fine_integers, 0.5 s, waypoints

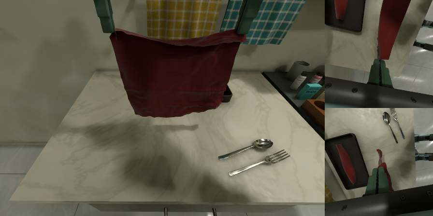R 543 -163 1123, -1 0 -100, -100 0 1, 2. L 549 112 1123, -1 1 -100, -100 1 1, 2. Base. Head 0 45. Camera 228 0 1204, 71 0 -71, 0 -100 0
54343,-16258,112316,22134,-22198,-14,224,54893,11175,112337,22133,-22264,-243,174,0,0,0,12,7840

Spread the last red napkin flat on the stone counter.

55411,-15757,112416,22265,-22328,278,521,55961,11775,112438,22266,-22395,47,526,3,-11,0,10,7840
